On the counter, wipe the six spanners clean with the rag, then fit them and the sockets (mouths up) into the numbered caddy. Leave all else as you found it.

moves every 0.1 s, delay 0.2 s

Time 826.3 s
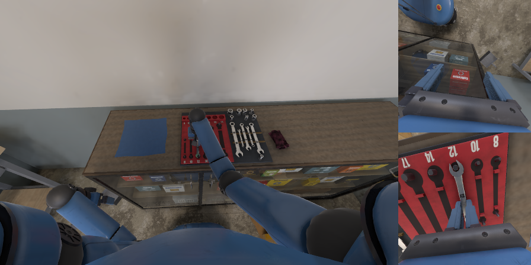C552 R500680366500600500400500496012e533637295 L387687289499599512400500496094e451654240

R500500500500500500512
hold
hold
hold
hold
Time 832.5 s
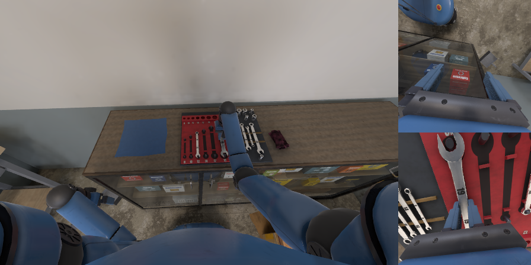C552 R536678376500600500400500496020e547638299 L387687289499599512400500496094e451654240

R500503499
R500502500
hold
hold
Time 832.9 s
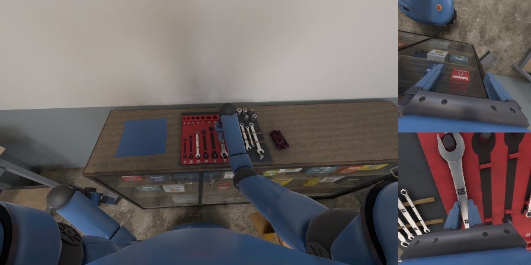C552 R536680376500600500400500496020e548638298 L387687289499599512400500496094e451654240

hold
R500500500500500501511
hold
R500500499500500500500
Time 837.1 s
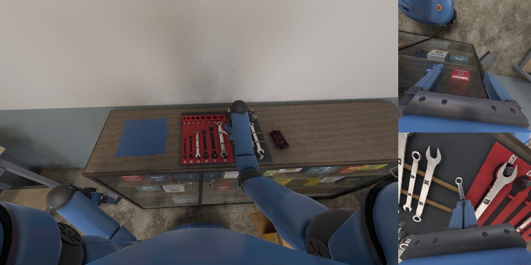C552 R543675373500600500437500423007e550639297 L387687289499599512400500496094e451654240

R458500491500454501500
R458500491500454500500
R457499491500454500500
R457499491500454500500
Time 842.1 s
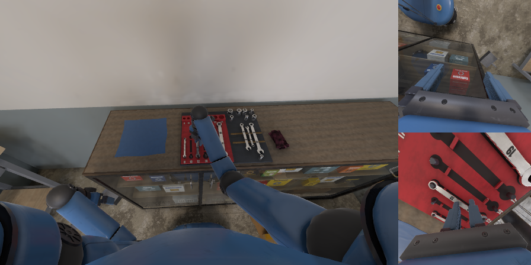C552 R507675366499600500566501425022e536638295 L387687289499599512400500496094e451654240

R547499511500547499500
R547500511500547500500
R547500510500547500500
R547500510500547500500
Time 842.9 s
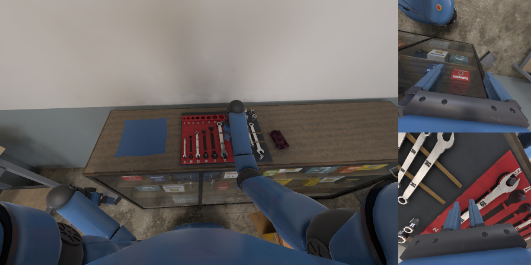C552 R549675376500600500434500425022e553638299 L387687289499599512400500496094e451654240

R545500510500545500500
R538502509500538500500
R526506506500527499500
R514506503500515499500
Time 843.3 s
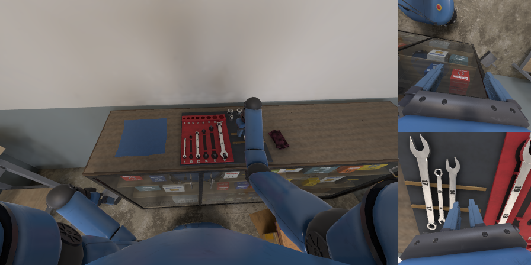C552 R568675380499600500402499481022e561635303 L387687289499599512400500496094e451654240

R505503501500506500500
R501500500
hold
hold
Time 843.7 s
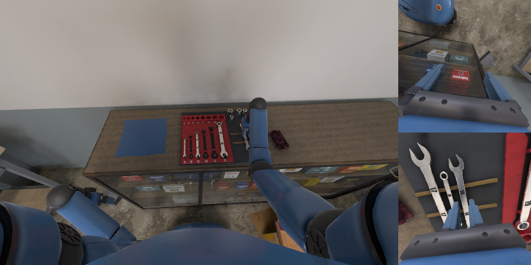C552 R572677381499600500400499495022e563634304 L387687289499599512400500496094e451654240

R500506500
R500511500
R500512499
R499511499500500499478
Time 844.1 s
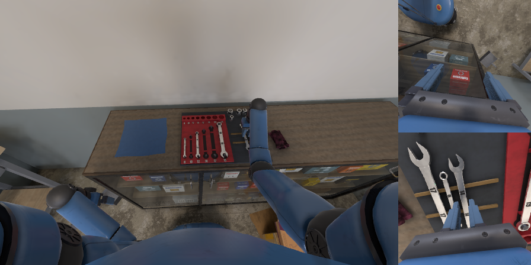C552 R572679381500600500400500495022e563635303 L387687289499599512400500496094e451654240

R499506500
R500501500
hold
hold
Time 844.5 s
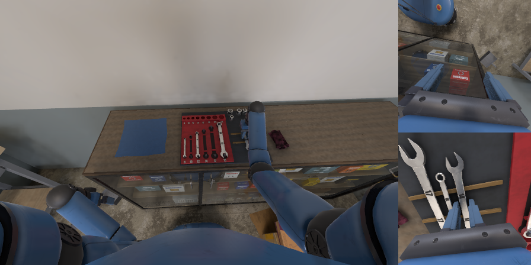C552 R572682381501600500400500495014e562635303 L387687289499599512400500496094e451654240

hold
R500498500
R499489500
R496479499
R482480496
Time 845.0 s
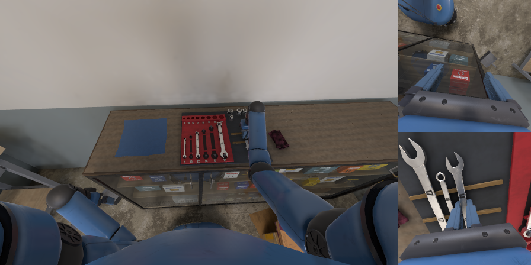C552 R572681381500600500400500495014e562635303 L387687289499599512400500496094e451654240

R466488493
R453495490
R445498489
R443500488
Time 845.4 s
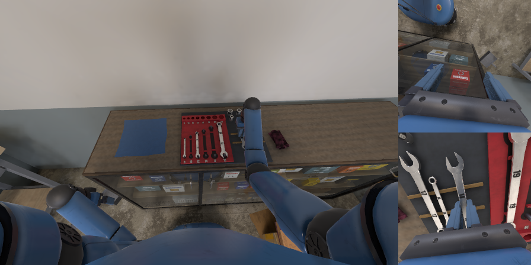C552 R559675379501600500400501495014e557636301 L387687289499599512400500496094e451654240

R443499488500500501500
R444499488
R444500488
R446500489
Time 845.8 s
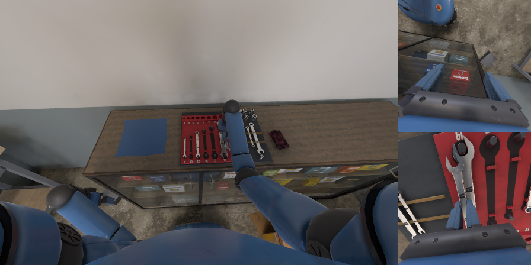C552 R534675373500600500400500495014e547638298 L387687289499599512400500496094e451654240

R451500490
R464503493
R478506496
R491504498
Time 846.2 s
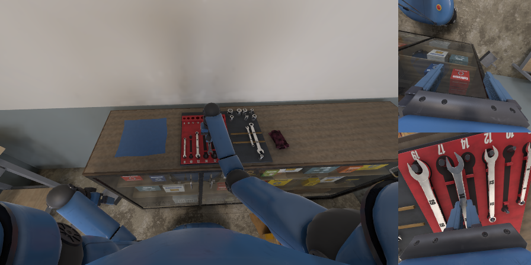C552 R513676369500600500400500495014e539638296 L387687289499599512400500496094e451654240

hold
hold
hold
hold
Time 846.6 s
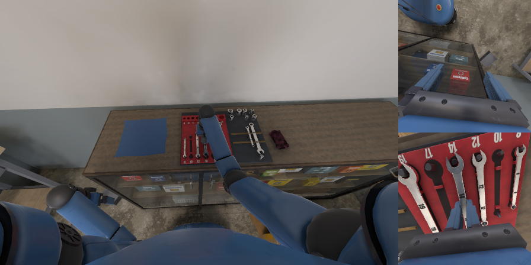C552 R510677369500600500400500495014e537638296 L387687289499599512400500496094e451654240

R499501500500501500500
R500502500
R500503500
R500504499
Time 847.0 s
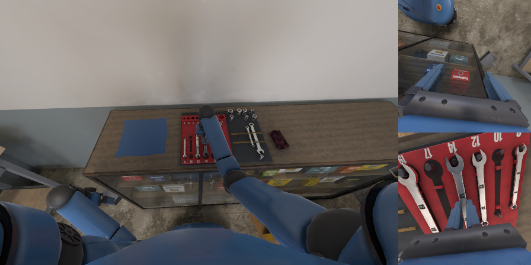C552 R511677369500600500400500496014e538638296 L387687289499599512400500496094e451654240

R500505499
R500505500
R500504500
R500504500
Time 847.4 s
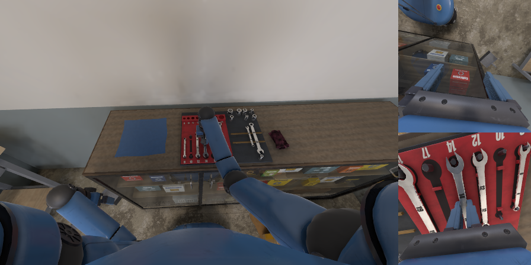C552 R510680369500600500400500496014e538638296 L387687289499599512400500496094e451654240

hold
hold
R500501500500500500511
hold
hold
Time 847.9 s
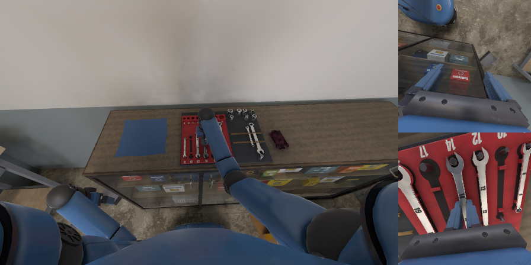C552 R510681369500600500400500496014e538638296 L387687289499599512400500496094e451654240

hold
R500498500
R500491500
R502485500501500500494
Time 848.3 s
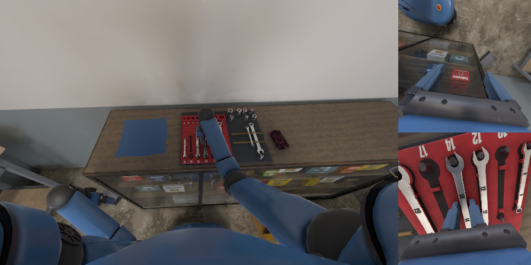C552 R510681369500600500400500496025e538638295 L387687289499599512400500496094e451654240

R511486501
R522490503
R537494506
R549498509
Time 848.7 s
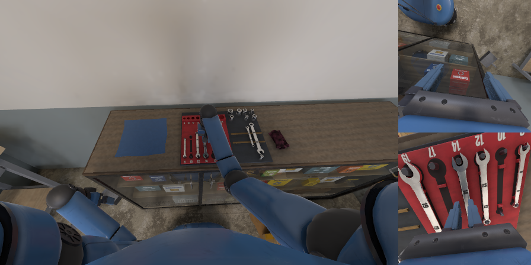C552 R515675370500600501400500496019e540638296 L387687289499599512400500496094e451654240

R556500510
R557500509
R556500509
R555499509500499499500
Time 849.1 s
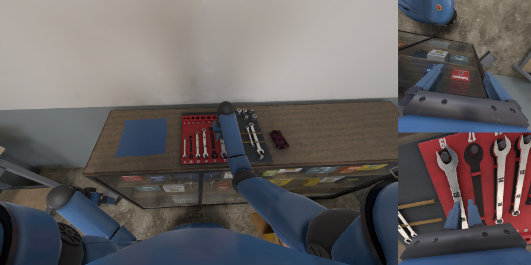C552 R538675373499600501400500496019e549639297 L387687289499599512400500496094e451654240

R555499510
R555500510
R554500509
R549500508500500500500
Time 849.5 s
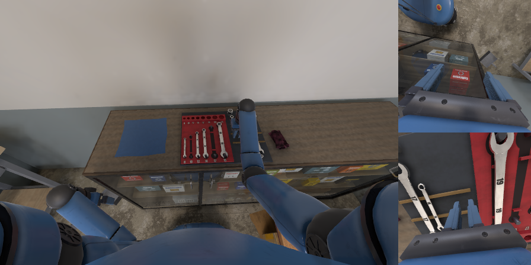C552 R563675378500600500400500495019e559637301 L387687289499599512400500496094e451654240

R536504506
R521507504
R509505501
hold
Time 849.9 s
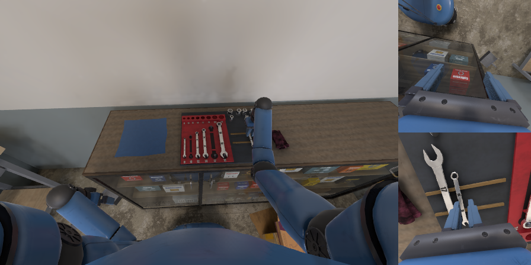C552 R579677381499600500400499495019e565634303 L387687289499599512400500496094e451654240

hold
hold
R500505500
R500511500
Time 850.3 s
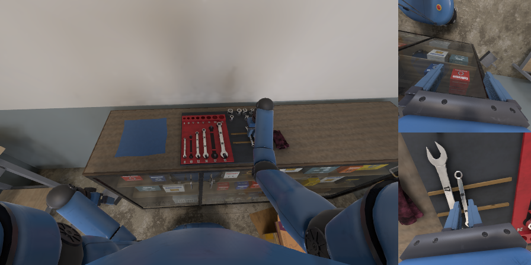C552 R580677381500600500400500495019e566634303 L387687289499599512400500496094e451654240

R500513500
R500511500500500500481
hold
hold
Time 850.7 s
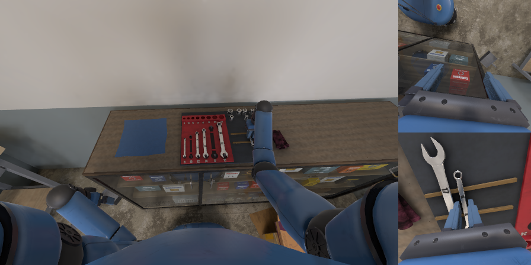C552 R580682381500600500400500495019e566635303 L387687289499599512400500496094e451654240

R500500500
hold
hold
R500498500
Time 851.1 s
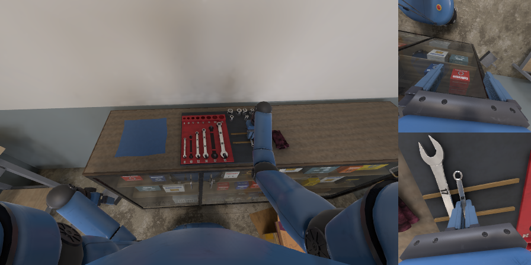C552 R580682381500600500400500495010e566635303 L387687289499599512400500496094e451654240

R499489500500499500500
R496479499500496500500
R484481497500485500500
R471488494500472500500
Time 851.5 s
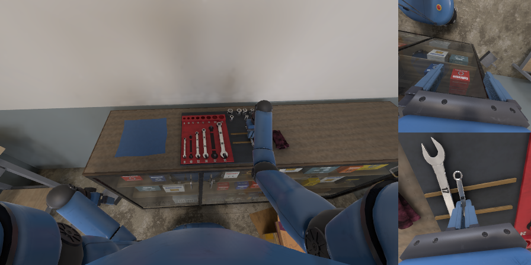C552 R579678380500600500400500493009e565634303 L387687289499599512400500496094e451654240

R462495492500462500500
R457498492500457500500
R455500491499455500500
R454500491500454500500
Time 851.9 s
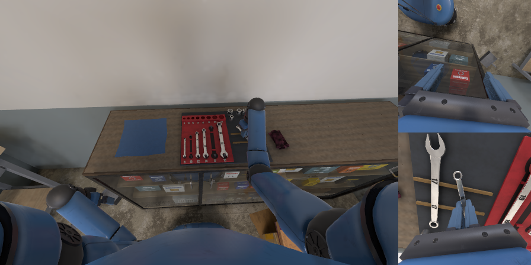C552 R564675378500600500418500443009e559637300 L387687289499599512400500496094e451654240

R454500491500454500500
R455500490500454500500
R455499491500454500500
R455500491500454500500
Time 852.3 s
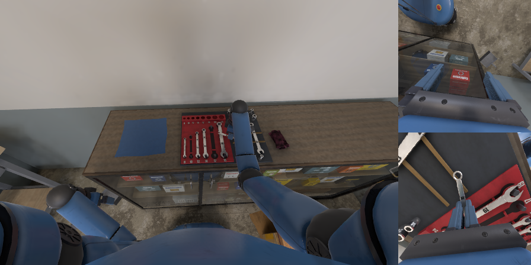C552 R543675374500600500475500403009e551639297 L387687289499599512400500496094e451654240

R455500491499454500500
R455500491499454501500
R455499492500454501500
R455499492500454500500
